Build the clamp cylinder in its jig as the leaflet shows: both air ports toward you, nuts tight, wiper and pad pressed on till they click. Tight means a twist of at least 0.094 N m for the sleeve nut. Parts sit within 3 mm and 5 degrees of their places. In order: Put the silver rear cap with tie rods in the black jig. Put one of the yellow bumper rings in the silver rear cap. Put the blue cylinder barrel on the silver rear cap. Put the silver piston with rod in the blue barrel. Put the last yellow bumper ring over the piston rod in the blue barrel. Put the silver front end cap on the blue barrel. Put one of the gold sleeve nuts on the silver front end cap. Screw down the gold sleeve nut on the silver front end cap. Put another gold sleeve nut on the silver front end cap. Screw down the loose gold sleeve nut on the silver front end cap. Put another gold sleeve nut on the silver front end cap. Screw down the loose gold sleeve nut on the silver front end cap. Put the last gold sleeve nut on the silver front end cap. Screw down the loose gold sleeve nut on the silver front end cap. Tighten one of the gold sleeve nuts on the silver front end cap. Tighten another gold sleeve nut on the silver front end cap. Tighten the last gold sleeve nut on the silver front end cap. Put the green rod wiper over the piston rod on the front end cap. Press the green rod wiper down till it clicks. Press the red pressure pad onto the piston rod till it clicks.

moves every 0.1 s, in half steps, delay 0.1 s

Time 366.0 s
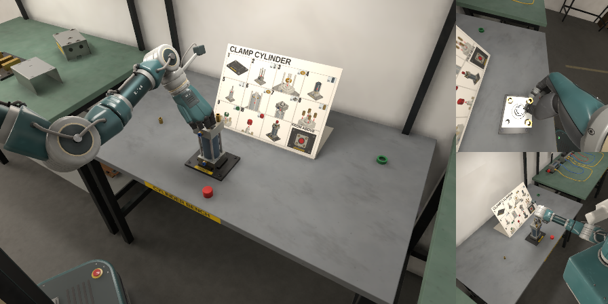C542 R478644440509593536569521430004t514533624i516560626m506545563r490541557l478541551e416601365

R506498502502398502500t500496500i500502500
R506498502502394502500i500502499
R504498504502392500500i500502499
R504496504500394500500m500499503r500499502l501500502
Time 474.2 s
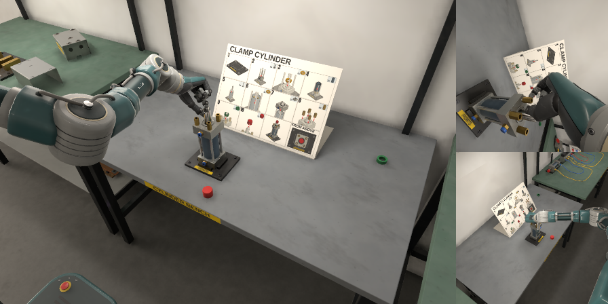C542 R475643457550586489524499597008t515530624i515563626m507543567r490541559l478540555e431583359

Rm500501502
Rt500503500i501496500m499501506r500499506l501499504
R496498498500502500500t500505500i501494500
R498498500500506500500t500505500i501494500
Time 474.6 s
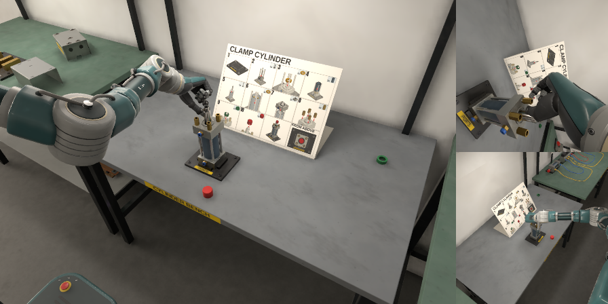C542 R475643457550586489524499597007t515531624i515563626m507544571r490540562l478539557e431583359

R498498502500512500500t500505500i500499500m500500501
R498498502500520500500t500501500i500497499
R498498502500538500500t501505498i501493498r500500499
R500498504500558500500t501509497i502489497m500500497r500500497l500500498
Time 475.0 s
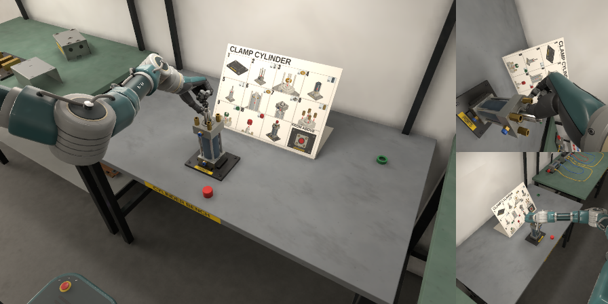C542 R475643457548586485531499595002t515534625i516560626m506544574r490540566l479539560e431585361

R500498504500576500500t501512496i502486495l501500497
R502498504500586500500m500500497r500500497
R502498504500590500500m500500497r500500497l501501497e466512611
R502496502498588498500i502488496m500500497r500500497
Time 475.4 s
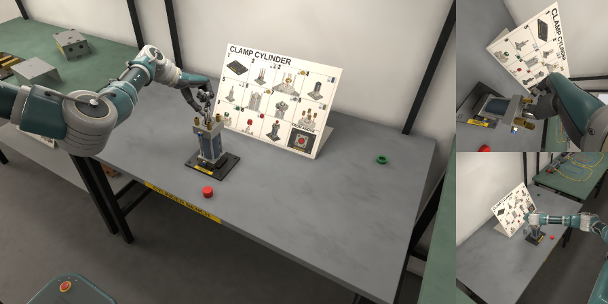C542 R475644457535587465571499570001t515535624i516558625m506544571r490540563l479539557e426591375

R504496500498584498500m500500497r500500497l500500498
R502496500498576500500m500500497r500500497l500500498
R500496498500548500500
Rt502512496i502489496m500500497r500501498l500501498
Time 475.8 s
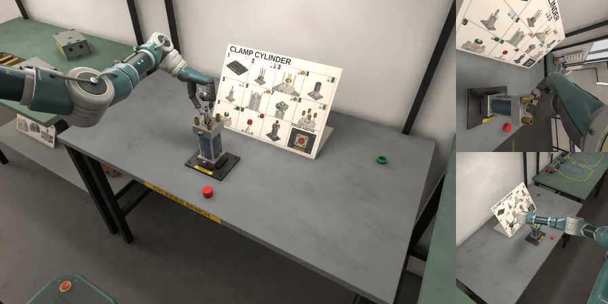C542 R475644457509587452598501519001t515534624i516557625m506544568r490540559l479540554e418589397

R496496496500502498500
Rm500500497
Rm500501498r499501499l500501499
R496498500500492500500t500506498i501494498m500500499r500501500
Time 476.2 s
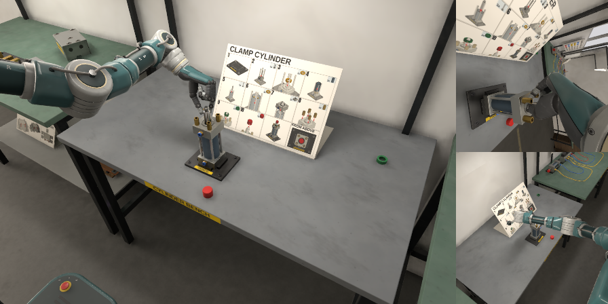C542 R475644457505587451599500511001t516535624i516558626m506544564r491541557l479541552e417588400

R496498500500480500500t500499500i500499500m500500502r500500501l500500501
R494498498500458500500i500501500r500499501l500499501
R492498496500430500500t500499500i500501500m500500501
R490498494500406500500t500498500i500502500e544506377
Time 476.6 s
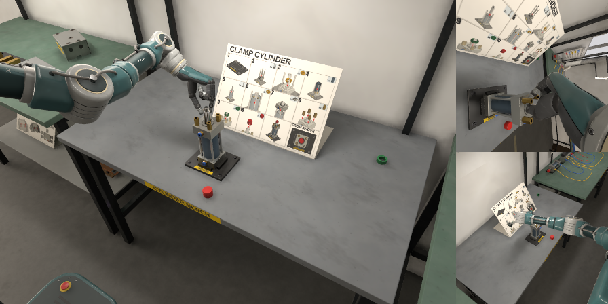C542 R475644457512587452597500525004t516533624i516559626m506545565r490541558l478541552e419590395

R490498492500392500500t500498500i500503500e548488365
R490500492500388500500t500497500i500504500e544470371
R490500492500390500500t500498500i499502500e538458387
R492498494502416500500i499502500m500500502r500500502l501500502
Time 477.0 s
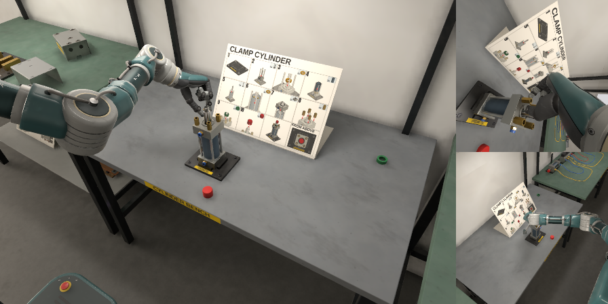C542 R475644457541586471558500581008t516530625i516562626m506545565r490540558l478540553e428589370

R494498498502456500500r500500504l500500503
Rt499500500m500500502r500500504l500500503
R498498502m500500502r500500503
Rm500501503r500500502l500500502
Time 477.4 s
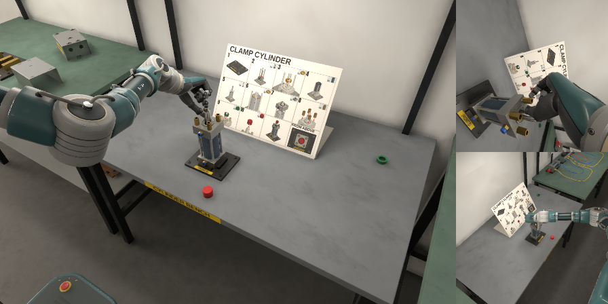C542 R475643457550586489524499597010t516530624i515564626m506544567r490540562l478540556e431584359

Rm500500502r500500502
Rm500500502r500500502l500500502
Rm500500502
Rt500505500i501493500m500499505r500500502l501499502
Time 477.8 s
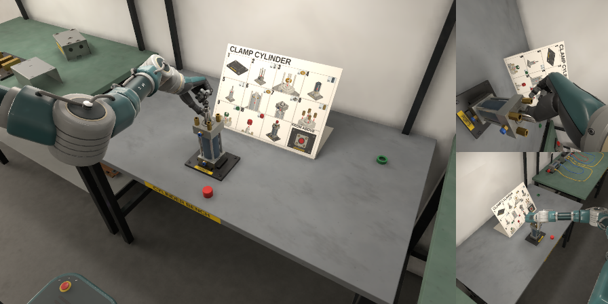C542 R475643457549586489524499597009t515530624i515564626m506544570r490540565l478540558e431584359

R496500500500504500500
R496500500500508500500t500505500i501493499
R496498500500514500500i500497499
R498498502500528500500t500504499i500493498m500500499r500500499
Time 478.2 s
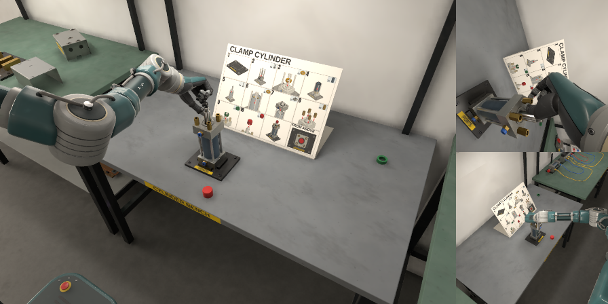C542 R475643457549586487527499596002t515534625i516559626m506543574r490540566l479539559e431584360

R500498502500550500500t501508497i501489497m500500497r500500498l500500498
R500498504500568500500t501511496i502486495r500500497
R500498504500582500500m500500497r500500497l501500497
R502498504500588500500m500500497r500500497
